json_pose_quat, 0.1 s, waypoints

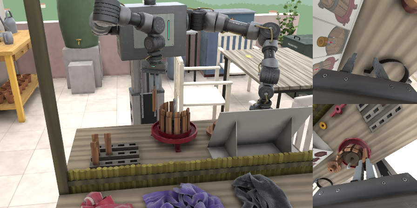R 357 -52 297, 0 -1 -100, -48 -88 1, 8. L 455 480 50, 0 0 -100, -99 -12 0, 48. Base. Camera 1662 -349 802, -89 21 -41, 23 97 -2
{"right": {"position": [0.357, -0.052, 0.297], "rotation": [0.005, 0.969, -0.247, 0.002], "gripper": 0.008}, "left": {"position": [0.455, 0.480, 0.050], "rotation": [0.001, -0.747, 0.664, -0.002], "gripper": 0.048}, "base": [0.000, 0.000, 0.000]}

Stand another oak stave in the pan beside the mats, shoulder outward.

{"right": {"position": [0.352, -0.030, 0.277], "rotation": [0.002, 0.986, -0.167, 0.001], "gripper": 0.000}}
